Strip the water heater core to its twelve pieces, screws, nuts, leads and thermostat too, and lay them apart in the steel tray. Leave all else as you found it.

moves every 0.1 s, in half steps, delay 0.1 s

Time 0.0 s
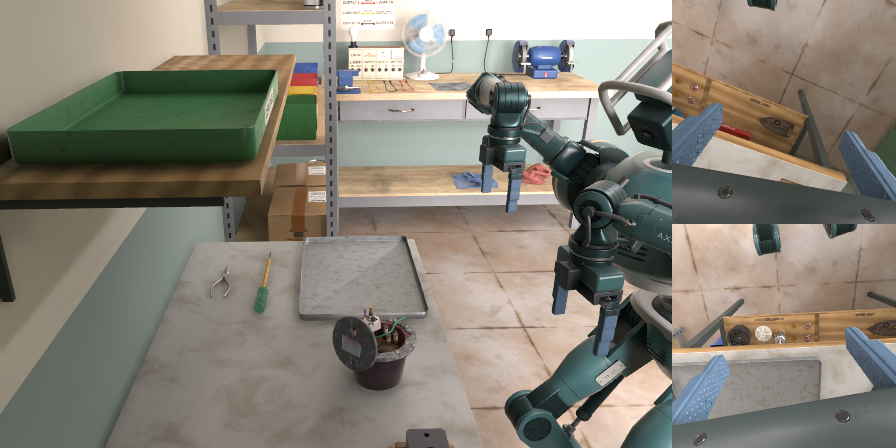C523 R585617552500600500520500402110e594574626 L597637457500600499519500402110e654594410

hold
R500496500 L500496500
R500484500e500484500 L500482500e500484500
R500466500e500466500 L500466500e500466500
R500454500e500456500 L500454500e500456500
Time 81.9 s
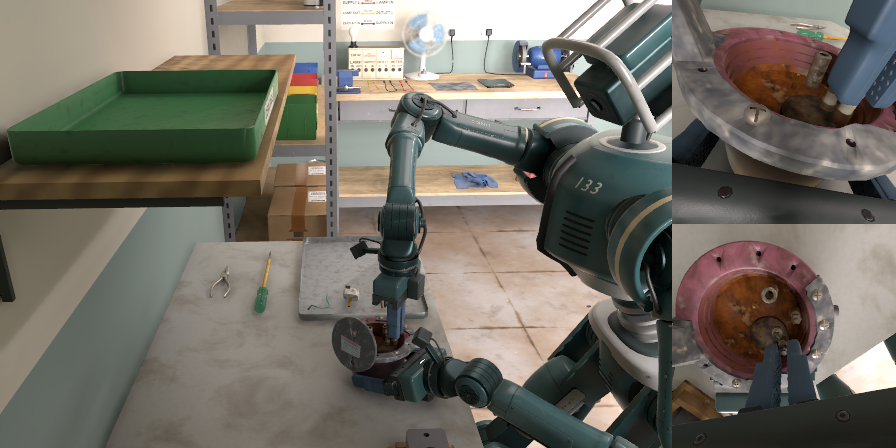C523 R526655482500600500540500592008e541572551 L517671482426529561564500577099e618665406

R501500504500386500500
R501500504500392500500
R501500504500432500500
R501500504502476500500
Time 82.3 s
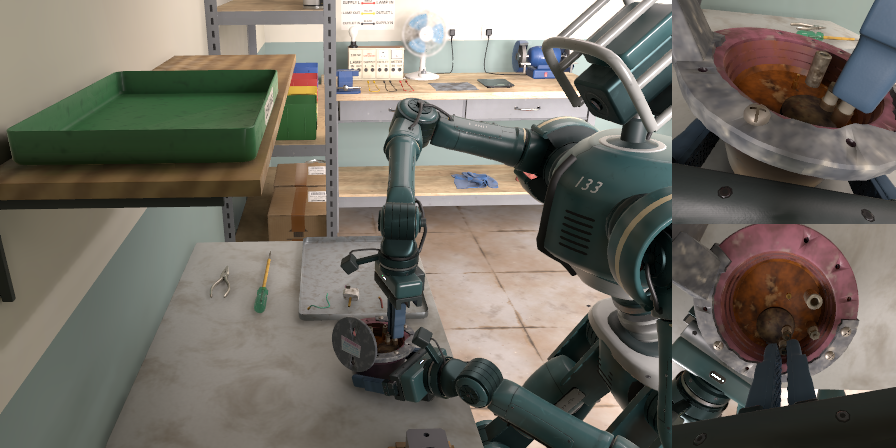C523 R526655482500600499463500593007e540575553 L517671483426529561564500577099e618664406

hold
hold
R500500502500518500505
R500500502500540500500
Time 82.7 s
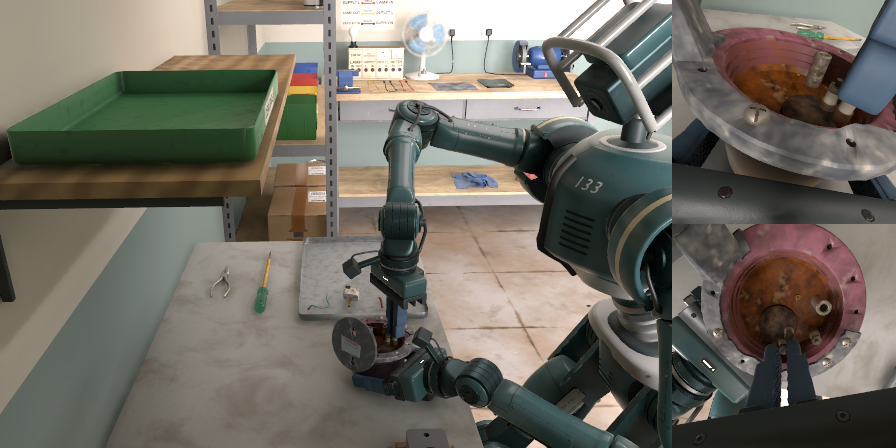C523 R527655483500600500453500588007e539576554 L517671483426529561564500577099e618664406

R500500500500572500500
R499500496500602500500e505480488
R497500497500614500500
R500500498500608498500
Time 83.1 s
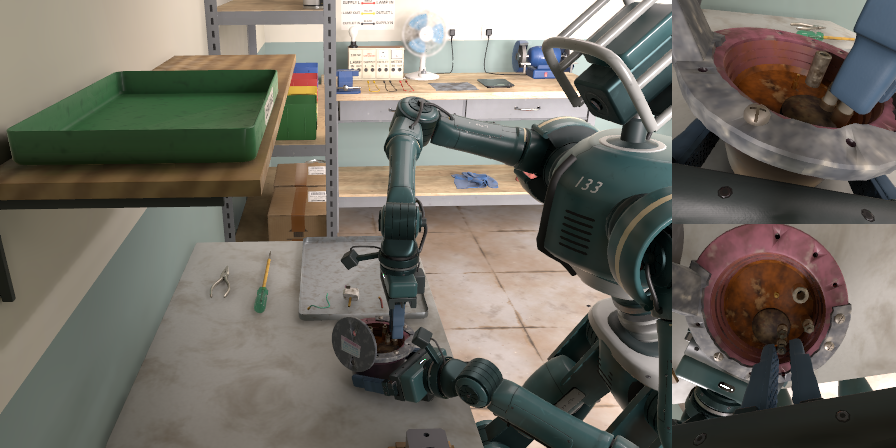C523 R526655483500600500504500600012e540573553 L517671482427529561564500577099e618664406

R500500500500568498500
R500500498500524500500
hold
hold
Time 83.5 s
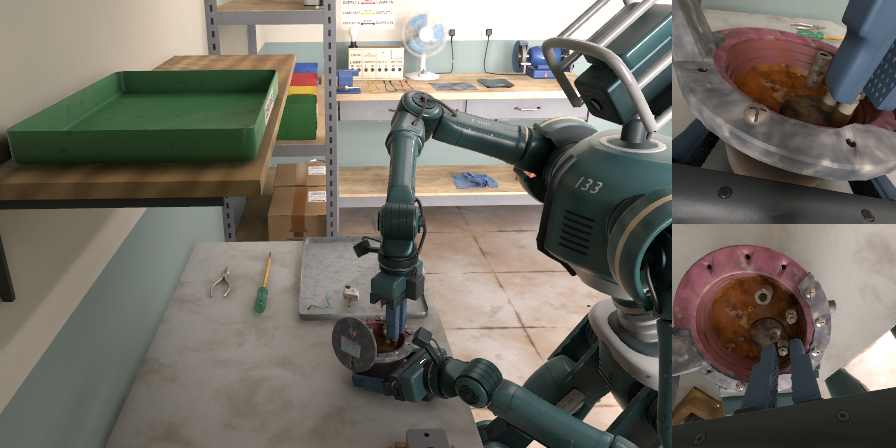C523 R526655482500600499554500584012e541571551 L517671482427529561564500577099e618664406

R500500502500482500488
R500500502500458500500
R500500502500426500500
R501500504500398500500
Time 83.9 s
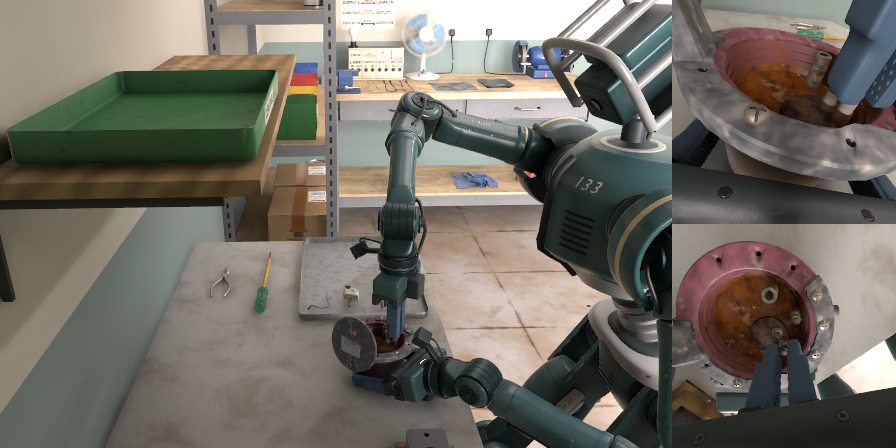C523 R526655482500600500533501594008e540573552 L517671483427529561564500577099e618664406

R501500504500386500500e498512507
R501498504500392500500
R501494504502434501500
R501490504502478501500
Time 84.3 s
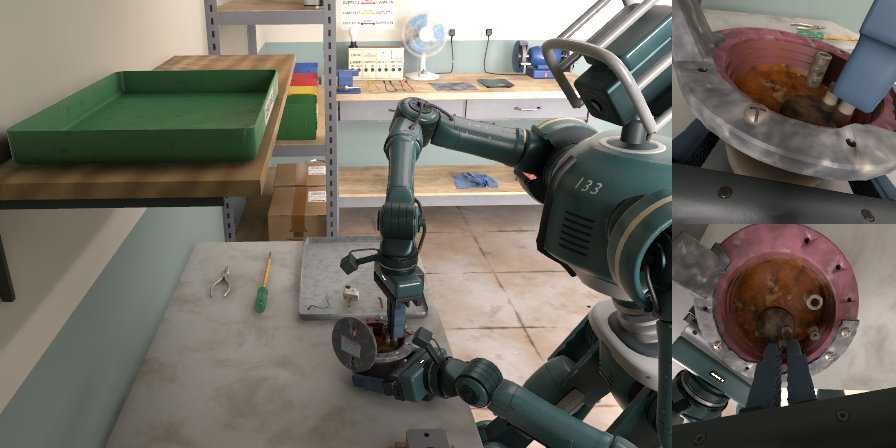C523 R526655483500600499462501593007e540575553 L517671483426529561564500577099e618665406

R500490502500496500500
hold
R502494500500500500500
hold
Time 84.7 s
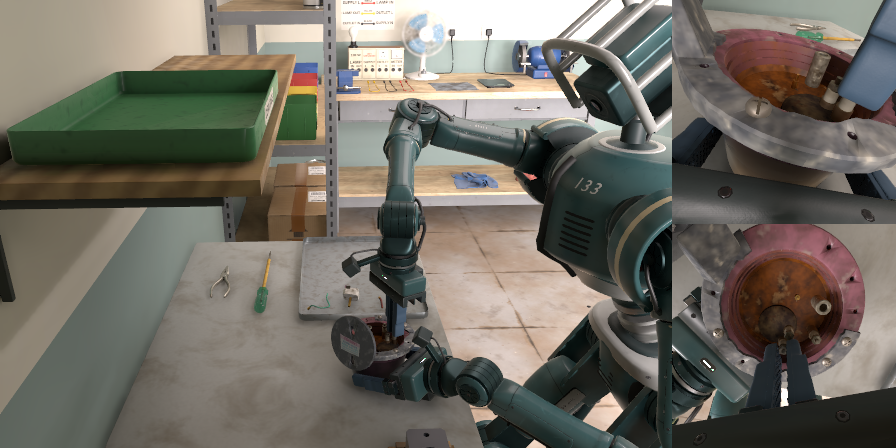C523 R526654483500600500453501588007e540575554 L517670483427529561564500577099e618665406

R502494500500504500510
R502498500500518500505
R502502500500538500500
R500506498500572500500
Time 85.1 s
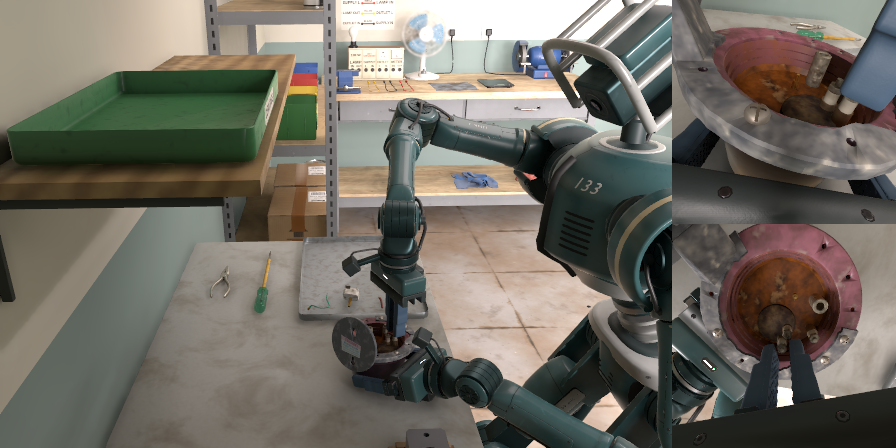C523 R527654483500600500462500592012e540574554 L517671482427529561564500577099e618665406

R500504498502602500500
R500502498501616498500
R500500498500608500500
R498500499500568500500
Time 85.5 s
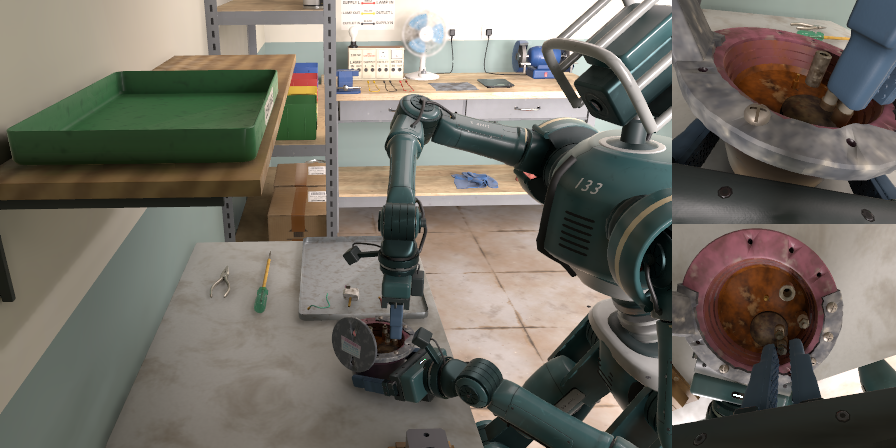C523 R526655482500600500536500593012e541571551 L517671482427529561564500577099e618665406

hold
R500500500
hold
hold
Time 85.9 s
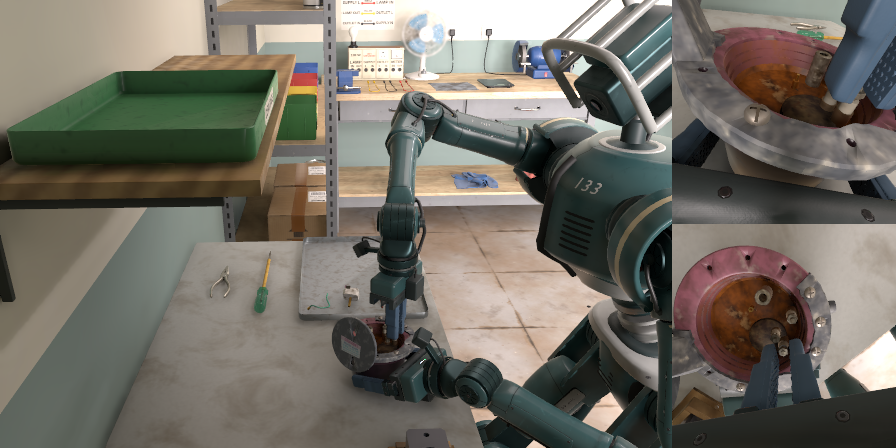C523 R526655482500600500553500585012e541571551 L517671482427529561564500577099e618665406

hold
R500500500500482500488
R502500501500460500500
R503500503500428500500
R501500504500398500500e496512509
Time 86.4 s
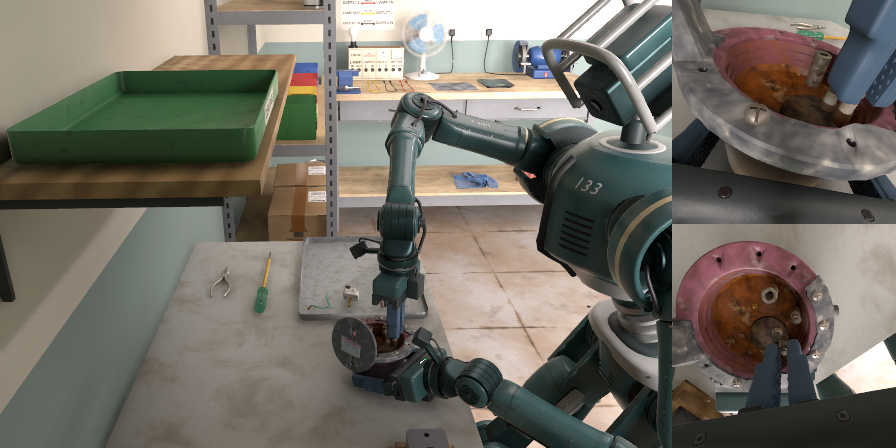C523 R526655482500600500540500592008e541572551 L517671482427529561564500577099e618665406

R501500504500386500500
R501500504500392500500
R501494504500432500500
R501490504
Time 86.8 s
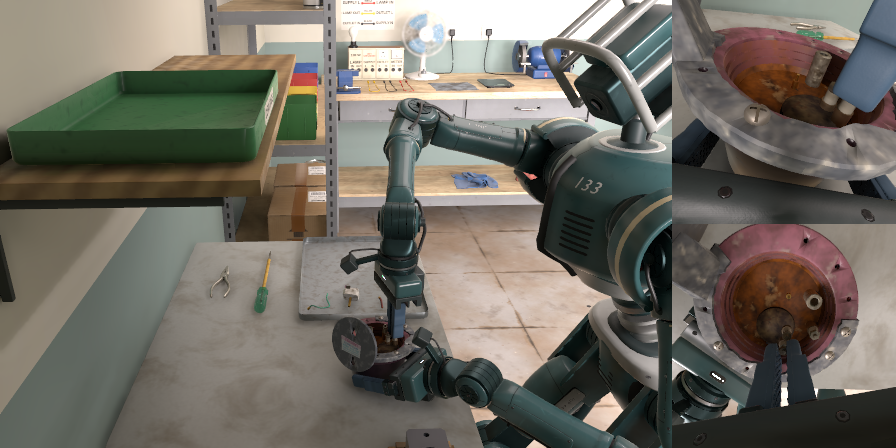C523 R526655483500600499463501593007e540575553 L517671483427529561564500577099e618665406

hold
R502492500500498500500
hold
hold
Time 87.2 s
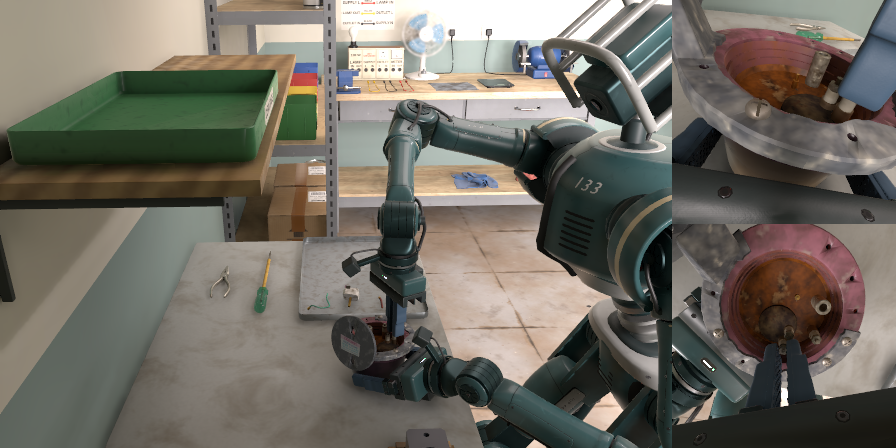C523 R526654483500600499453501588007e540575554 L517670483427529561564500577099e618665406

R500500500502518500510
R500504500502540500505
R500502500500572500500
R501502498500602500500
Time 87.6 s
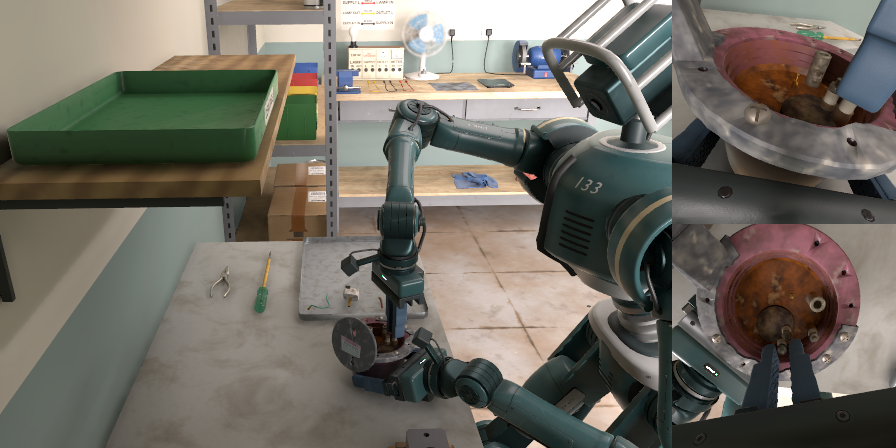C523 R526654483500600500473500596012e540574553 L517671482427529561564500577099e618664406

R500502498500614500500e506476484
R500502498500608500500
R500498500500568500500
R500500500
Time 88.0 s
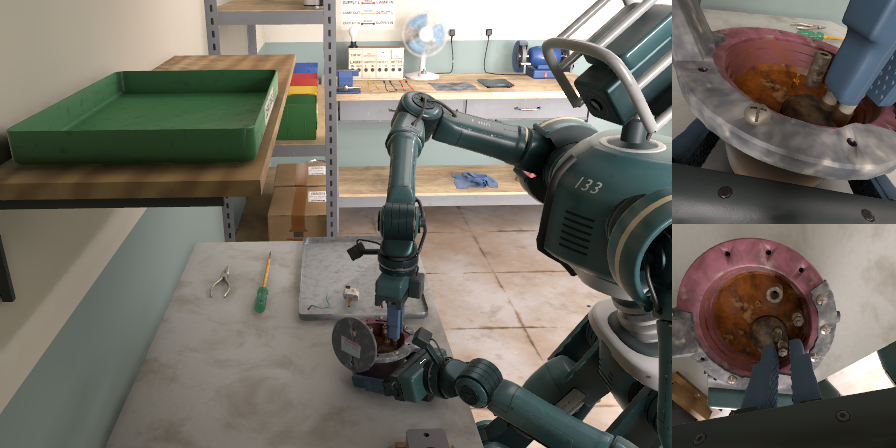C523 R526655482500600500544500590012e541571551 L517671482427529561564500577099e618664406

hold
R500500500
R500500500500498500488
R500500500500482500500
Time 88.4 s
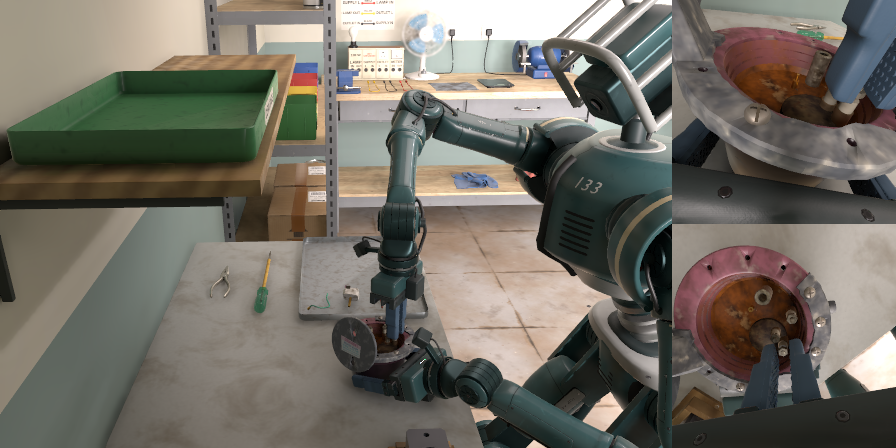C523 R526655482500600500553500585012e541570551 L517671482427529561564500577099e618664406

R502500501500462500500
R503500503500428500500
R501500504500398500500
R501500504500386500500
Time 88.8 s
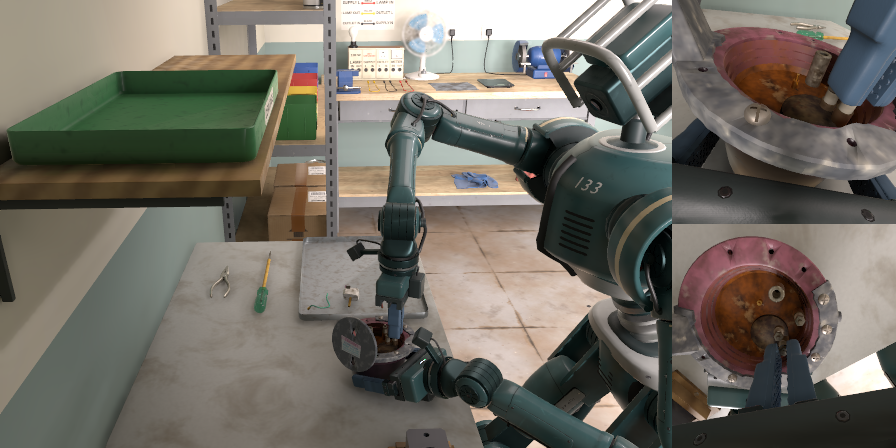C523 R526655482500600499525501597007e540572552 L517671483427529561564500577099e618664406

R501498504502392500500
R501494504502432500500
R500492502500476500500
R500494502
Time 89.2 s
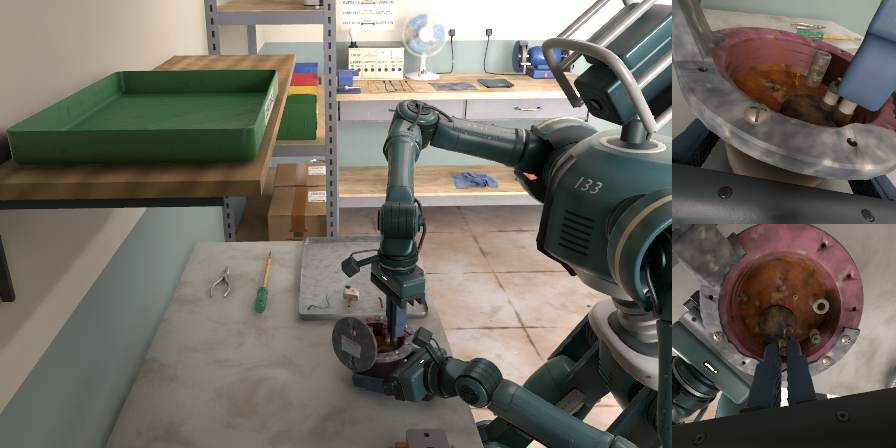C523 R526654483500600500454500589007e540575554 L517671483427529561564500577099e618664406

hold
hold
hold
R500484500
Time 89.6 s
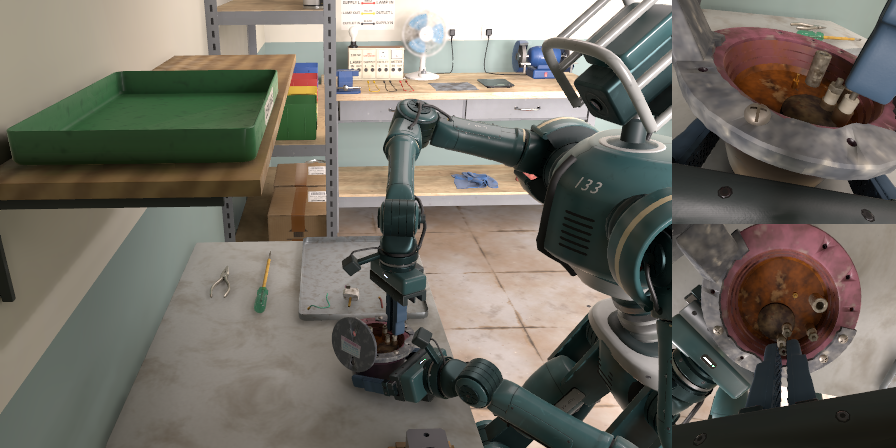C523 R526653483500600500454500589007e540575554 L517671482427529561564500577099e618664406

R500468500
R500462500
R502466500500498500500
R500480500
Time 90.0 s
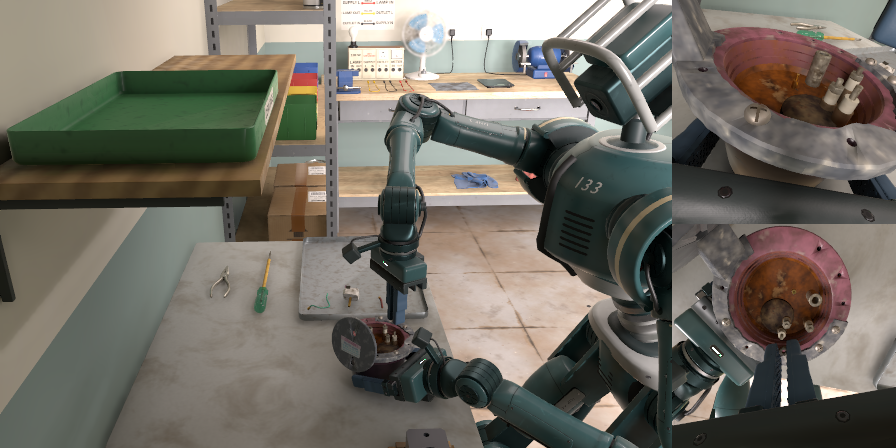C523 R526647483500600500454500589007e540572555 L517671482427529561564500577099e618664406

hold
hold
hold
R507498519500498500500
R510496541500494500500
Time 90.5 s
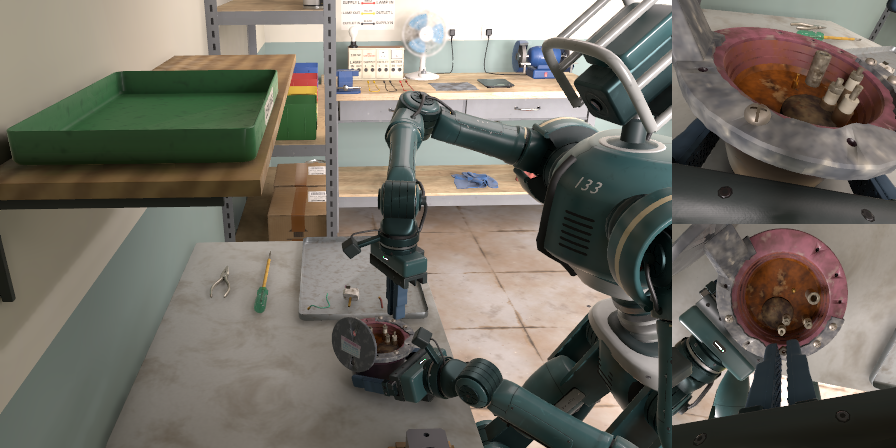C523 R527645483500600500453500588007e541571557 L517671482427529561564500577099e618664406

R515494566500490500500e512486563
R519496586500488500500e519488584
R523508601500486500500e526496597
R525522609502482500500
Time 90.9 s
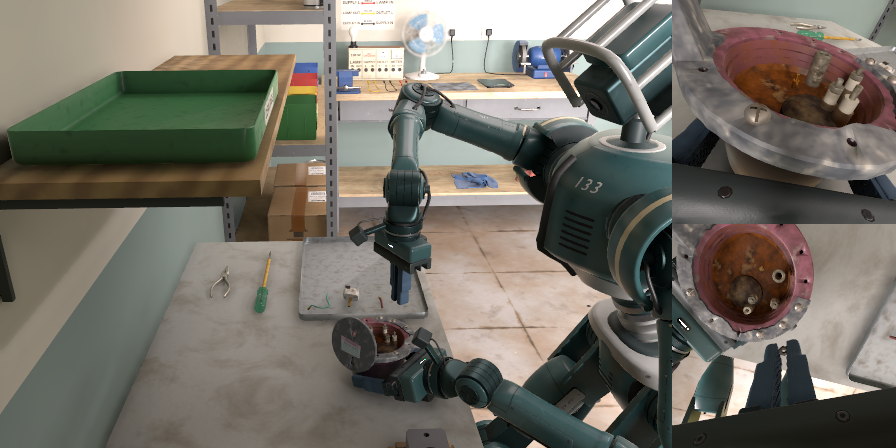C523 R530644497500600499447500585007e543569569 L517671482427529561564500577099e618664406

R523538608502482500500
R524552603500484500500
R522560596500484500500
R519562586502486500500
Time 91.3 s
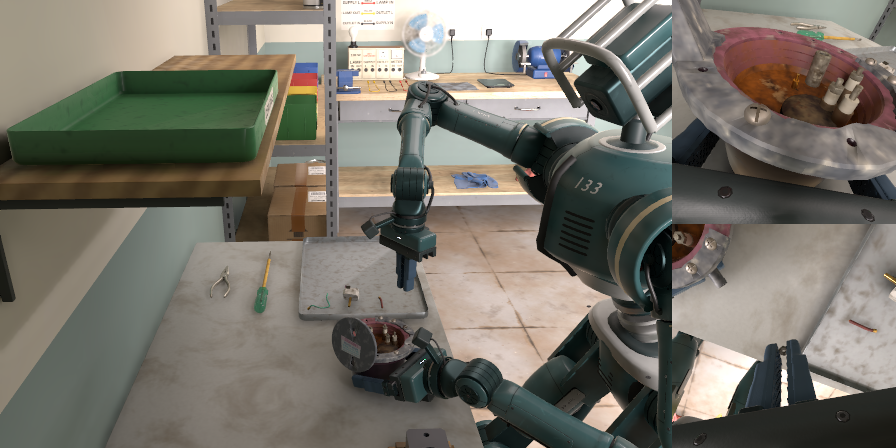C523 R535652520500600499437500577007e551573591 L517671482426529561564500577099e618665406

R515562568502488500500e528528547
R512562549500490500500e520526532
R507558529e508526515
R503550514
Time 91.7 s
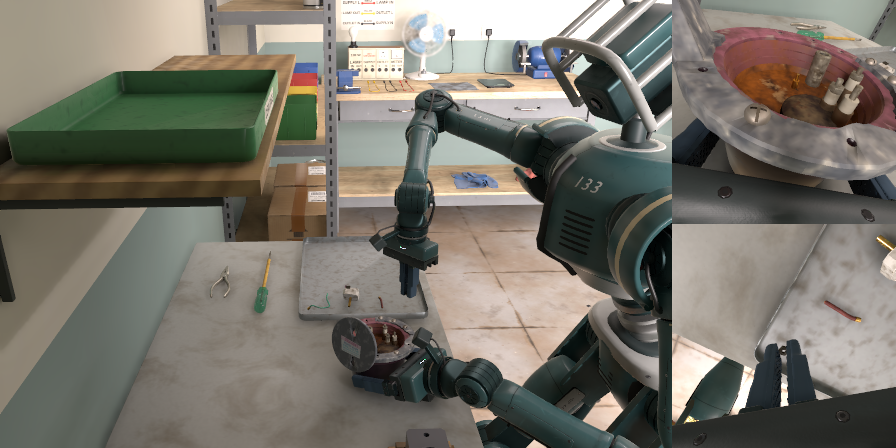C523 R539666536500600500429500571007e558580603 L517671482426529561564500577099e618664406

R499534502
R500524500
R500512500
hold
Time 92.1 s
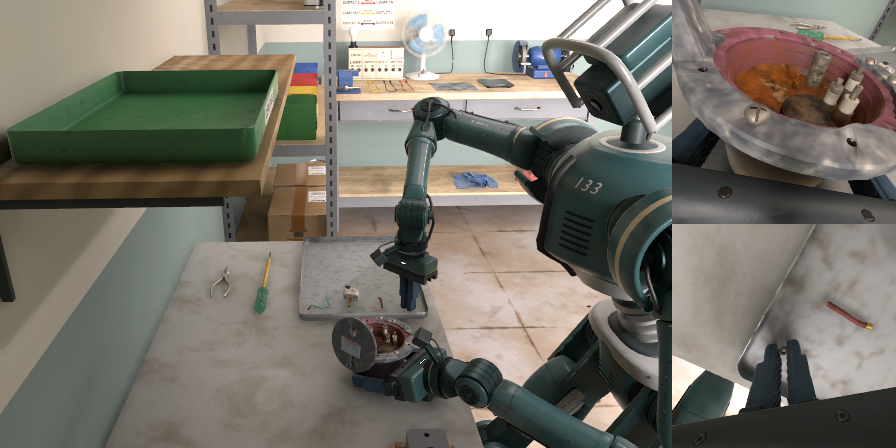C523 R539675538500600500429500570007e557585603 L517671482426529561564500577099e618665406

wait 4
R498498500
hold
hold
hold
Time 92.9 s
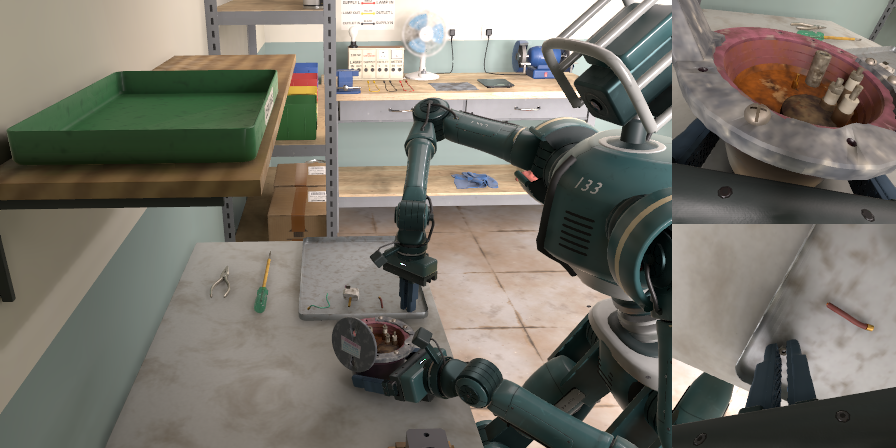C523 R539675538500600500429500570007e557585603 L517671482426529561564500577099e618665406

R500500500500500500510
hold
hold
hold
hold
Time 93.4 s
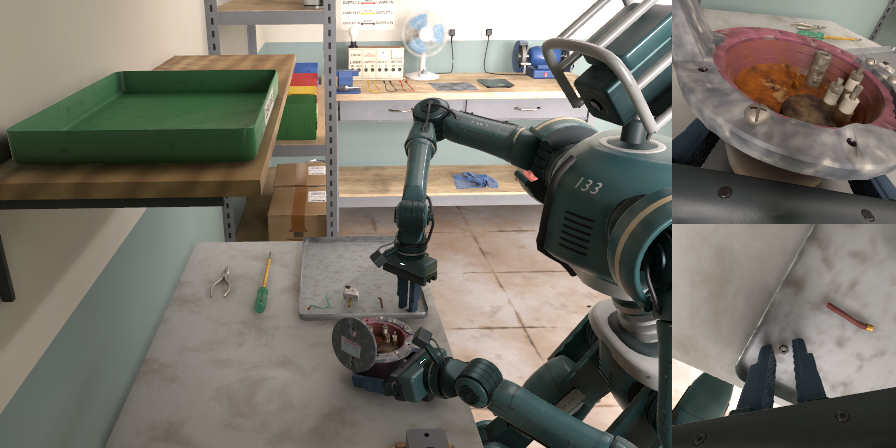C523 R539675538500600500429500570017e557585603 L517671482426529561564500577099e618665406

hold
R500480498500500500496
R499458494
R496434483500502500500
R491418471500504500500
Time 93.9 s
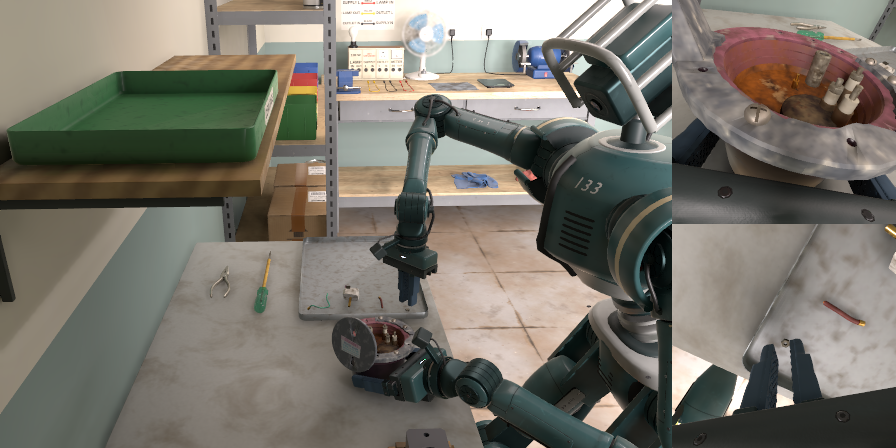C523 R538666536500600500429500571013e558581603 L517671482426529561564500577099e618665406

R485406456500506500500e488452470
R480404443502506500500e481444455
R473414426502506500500e470452437
R469430411500506498500e464462422
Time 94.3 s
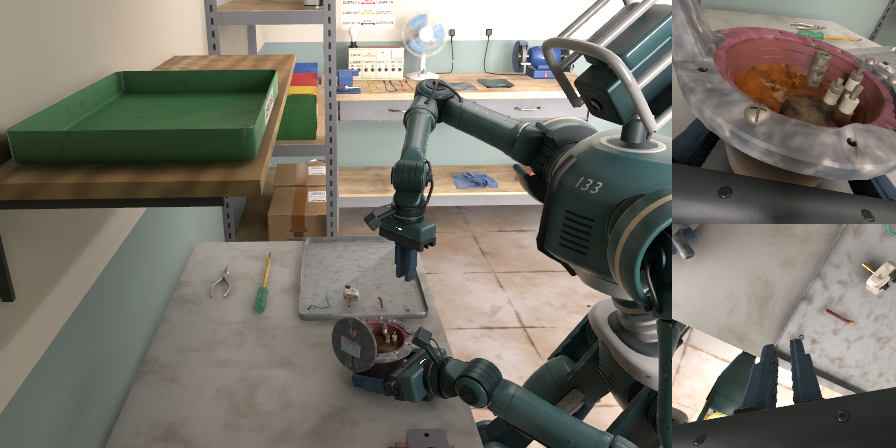C523 R534648526500600500432500574013e556572597 L517671482426529561564500577099e618664406

R465452402500506498500
R465472400500506500500
R466492405500506500500
R469506417498504500500
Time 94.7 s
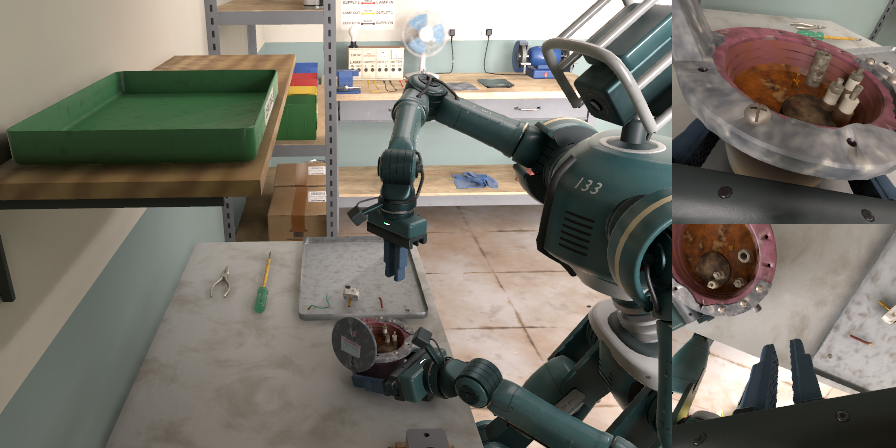C523 R526639502501600500436500577013e545567573 L517671482427529561564500577099e618665406

R476518436
R482524451
R485524467
R491520480
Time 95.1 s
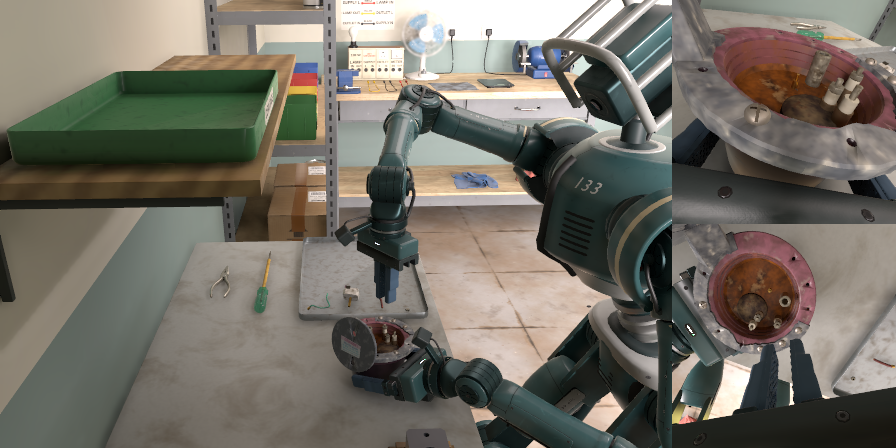C523 R522642491501600500437500578013e542569563 L516671482427529561564500577099e618665406

R496512491
R500504498500502500500
hold
hold
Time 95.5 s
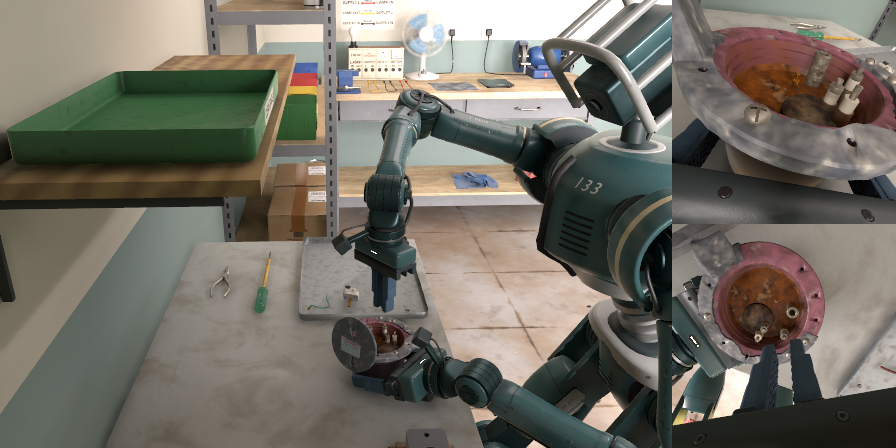C523 R521644489500600500438500578013e541571560 L517671482427529561564500577099e618665406

R500516498
R499532496
R499540496
R498538499500498502500
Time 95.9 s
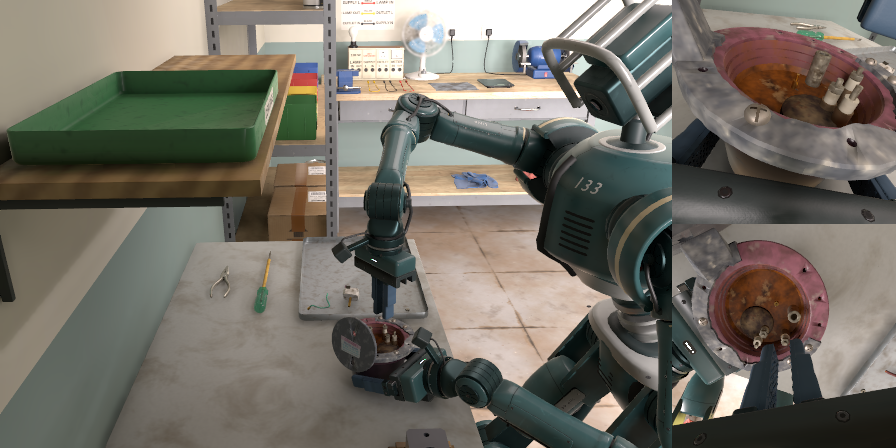C523 R521649488500600500437500578013e540573559 L517671482427529561564500577099e618665406

R500532500
R500522500
hold
R500502500
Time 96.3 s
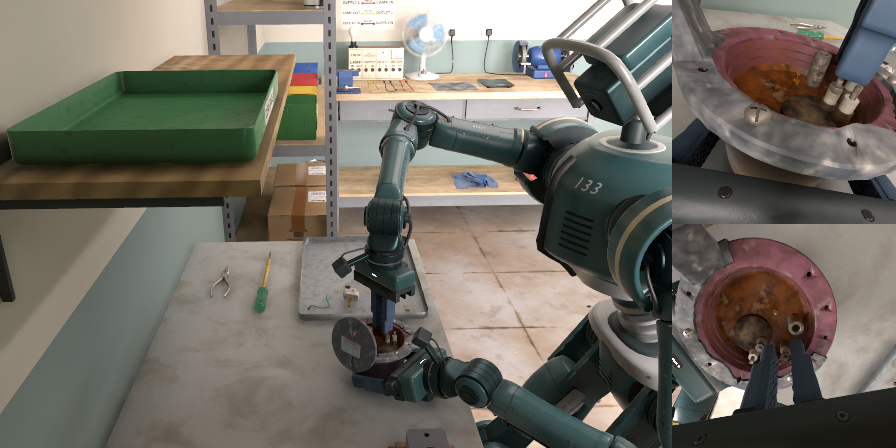C523 R521655488500600500437500577013e539577558 L517671482427530561564500577099e618665406

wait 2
R500498500
R500496498
R500494498
R500498498
R500502498
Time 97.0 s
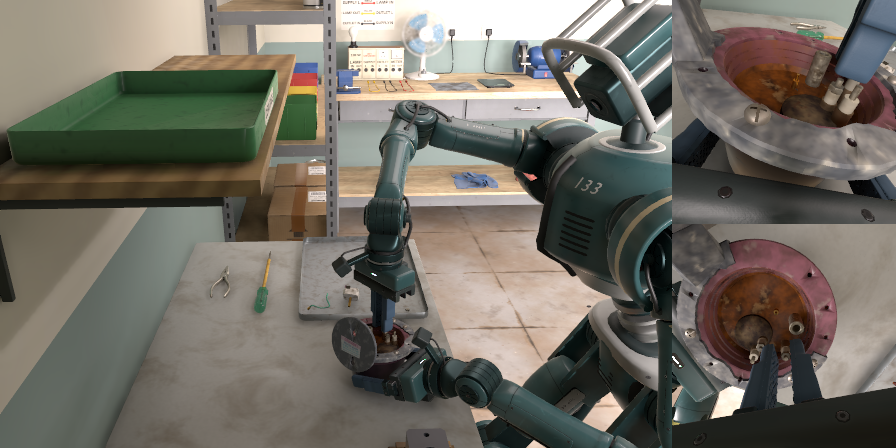C523 R521654488500600500437500577013e540576558 L517671482427529561564500577099e618665406

R500504500
R500504500
hold
R500502500
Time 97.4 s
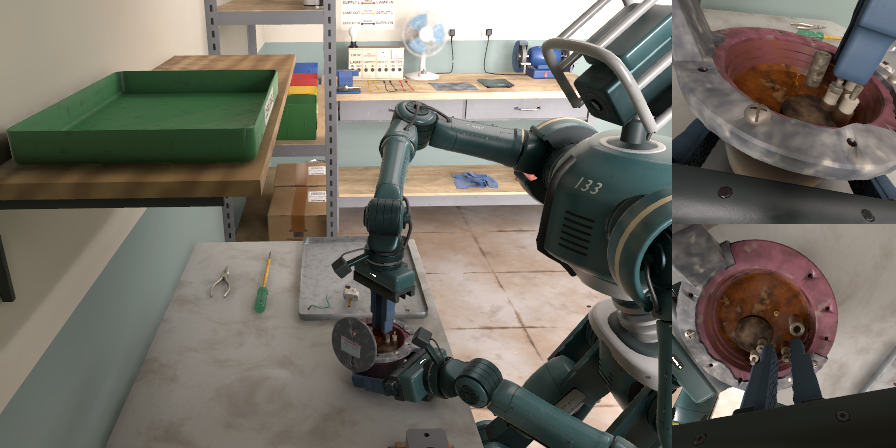C523 R521655488500600500437500577013e539577557 L517671482427529561564500577099e618665406

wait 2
R502502501500486500487
R503502503500468500500e501498504
R505500503500440500500
R504500501500416500500
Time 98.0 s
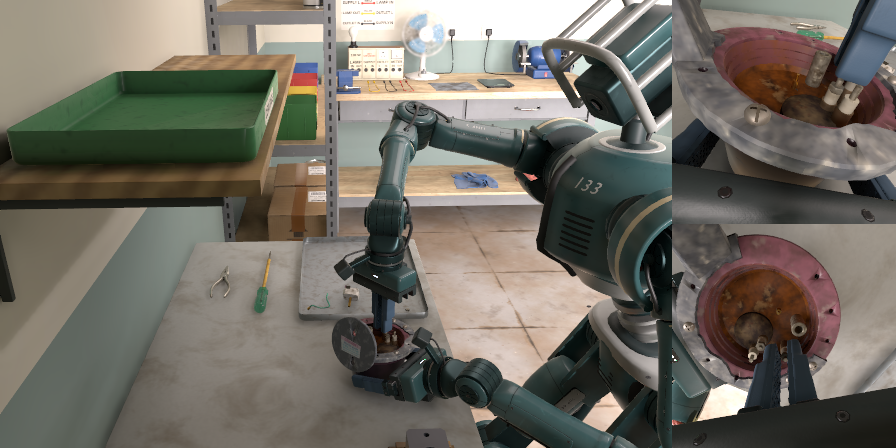C523 R521655488500600500424500565007e539577558 L517671483427530561564500577099e618665406

R504500501500404500500
R502500501500410500500
R500500502500444500500
hold
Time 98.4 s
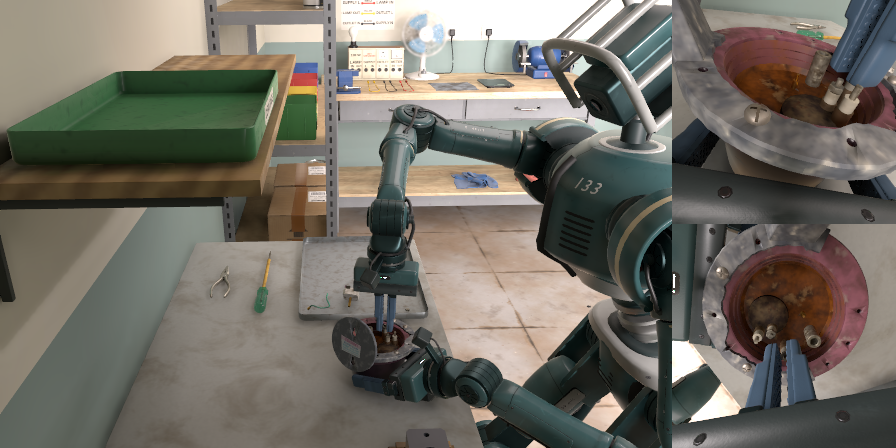C523 R522655488500600500401500510007e539579559 L517671483427529561564500577099e618665406

hold
R499500502502500500500
hold
hold
